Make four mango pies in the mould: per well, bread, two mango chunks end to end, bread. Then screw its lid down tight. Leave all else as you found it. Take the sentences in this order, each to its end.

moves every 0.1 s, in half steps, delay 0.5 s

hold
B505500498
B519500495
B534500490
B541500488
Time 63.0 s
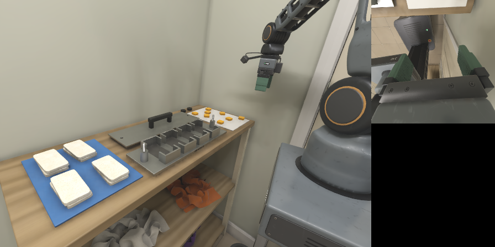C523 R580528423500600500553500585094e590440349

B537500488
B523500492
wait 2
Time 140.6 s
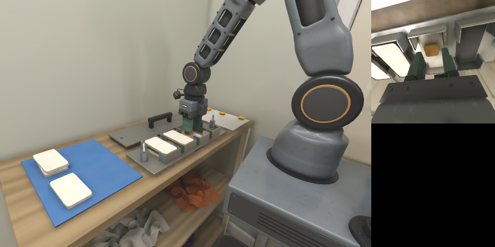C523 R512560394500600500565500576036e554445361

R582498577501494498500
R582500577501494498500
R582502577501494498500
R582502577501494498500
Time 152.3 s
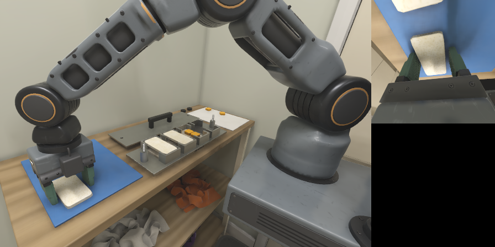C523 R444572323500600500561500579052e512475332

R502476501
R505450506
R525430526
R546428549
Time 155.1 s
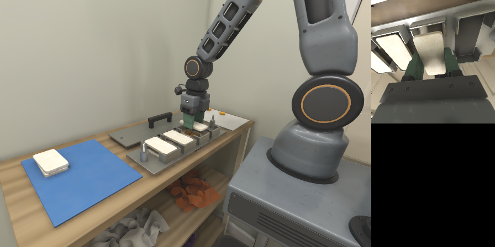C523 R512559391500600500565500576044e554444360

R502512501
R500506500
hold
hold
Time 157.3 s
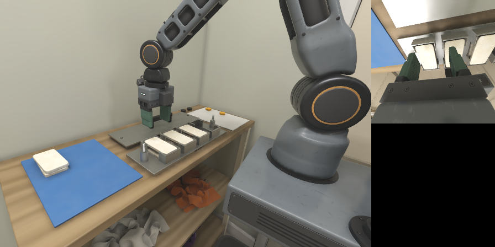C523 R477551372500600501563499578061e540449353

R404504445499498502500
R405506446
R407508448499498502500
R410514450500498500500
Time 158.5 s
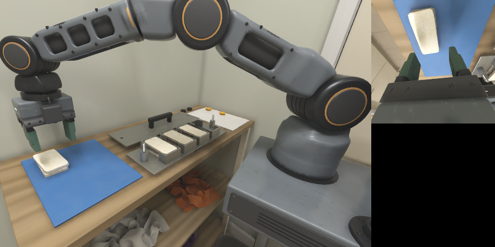C523 R423556341500600500560500580061e505488342

R482534511500502500500
R483550512
R490550507
R495542504
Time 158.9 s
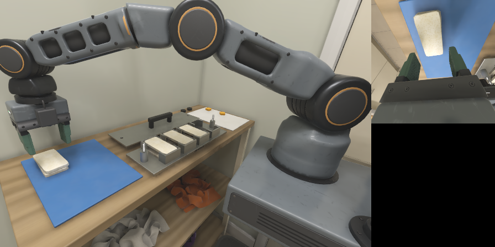C523 R422557341500600500559500580061e504489341

R497530500
R500516500
hold
hold
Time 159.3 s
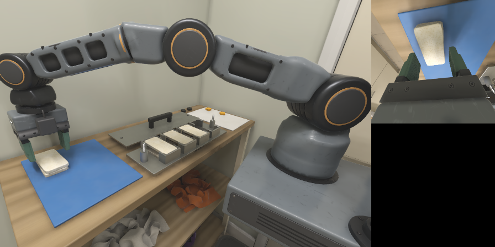C523 R419565343500600500560500580061e501499342

R500500500500500500482
hold
hold
hold
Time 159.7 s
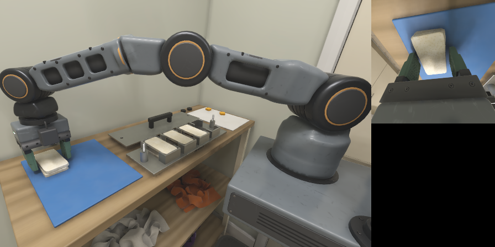C523 R418569343500600500560500580061e501502342

hold
hold
hold
hold
R502476501
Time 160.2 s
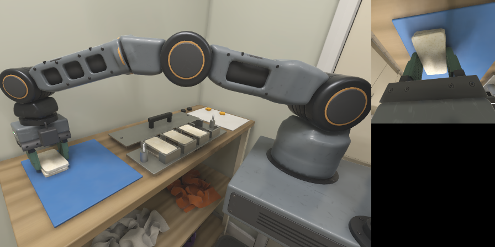C523 R418570343500600500560500580047e501502342

R508454506
R533446522
R560456537500502500500
R580470550
R591488556500502500500
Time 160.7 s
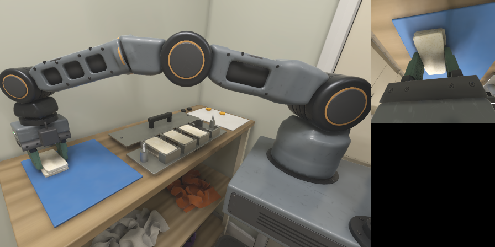C523 R418569343500600500560500580044e501501342

R598498559
R600500560
R600500560501502498500
R600502560
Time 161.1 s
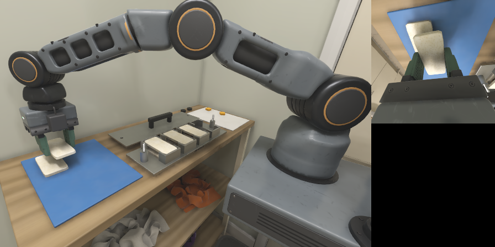C523 R427559348500600500561500579044e508480346

R598500559
R597500560498502499500
R599500562
R600500560501502498500
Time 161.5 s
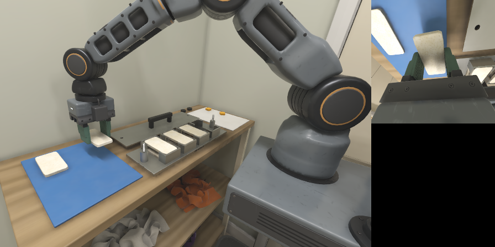C523 R448559361499600500561500579044e521464351

R598500559
R597500560501502498500
R599500562
R599498562
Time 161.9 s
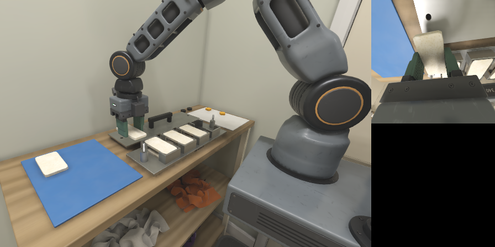C523 R468559373499600500562501578044e532455356

R599498562
R599500562501502498500
R596500559
R591500556
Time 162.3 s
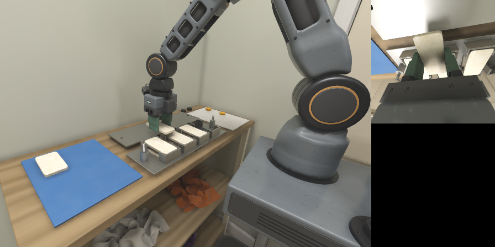C523 R489559385499600500563500577044e544449360

R575500546500502500500
R556500535
R530500520
R510500510
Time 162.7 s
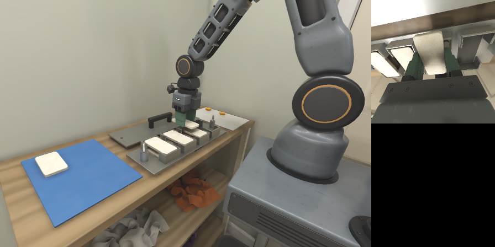C523 R510559398499600500564500577044e554445363

R500500503
hold
hold
R498514499
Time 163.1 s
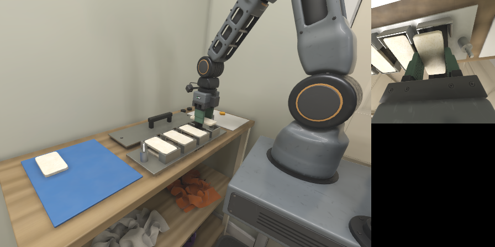C523 R524559406499600500565501576044e559444365

R497532500500500497500
R497542500
R498544499
R501538498
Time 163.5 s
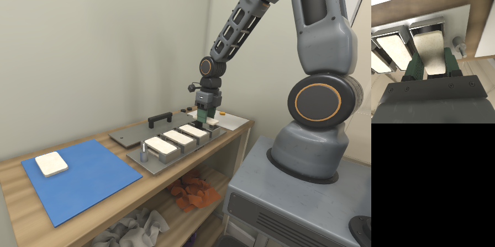C523 R525559407499600500565500576044e559444365

R500528500500500500512
R500516500
R500506500
hold
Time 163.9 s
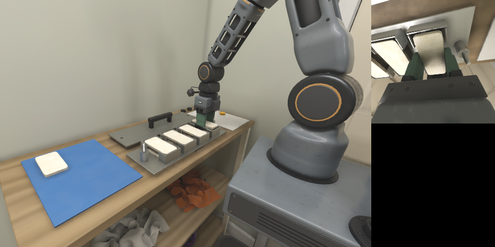C523 R524565407501600500565500576044e554447370

hold
hold
hold
hold
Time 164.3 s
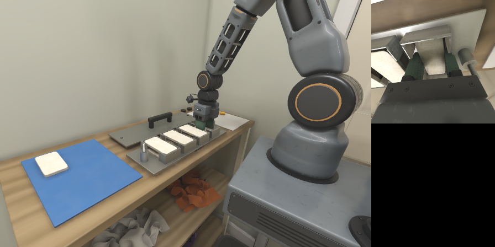C523 R524570407501600500565500576044e552449372

R500476500
R500448503
R502420511
R505410526500502500500
R514432561500504500500
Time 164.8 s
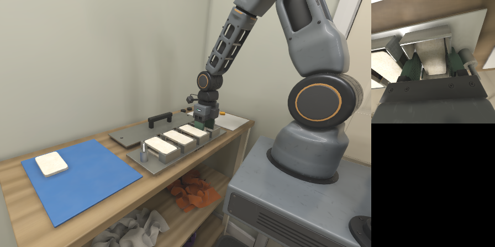C523 R524570407501600500565500576056e552449373

R520466593500504500485
R523490612500504500500
R523498615500504500500
R525502614500504500500
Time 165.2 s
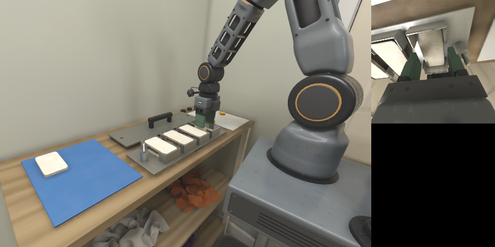C523 R525558408500600500565500576056e560444365

R525504614501504498500
R525504614503504500500
R523504612503506500500
R523510612
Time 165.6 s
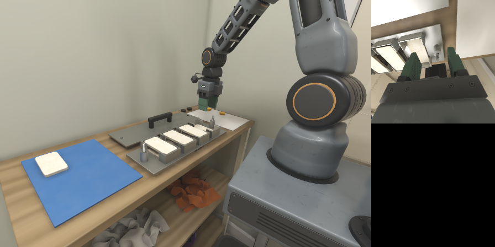C523 R529551427500600500567500574051e560447374

R523516612500504500500
R522526607500504500500
R519534594502504501500
R514538568503504500500
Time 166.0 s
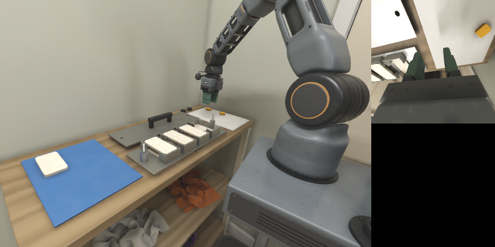C523 R534551451500600500569500572041e560456388

R509534542
R503520520
hold
hold
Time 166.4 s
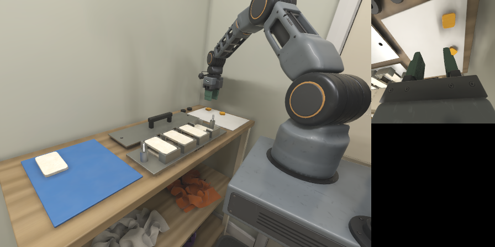C523 R538555473500600499572500570041e560470403

R500500500
R499504502
R497518500
R498534499499498502500
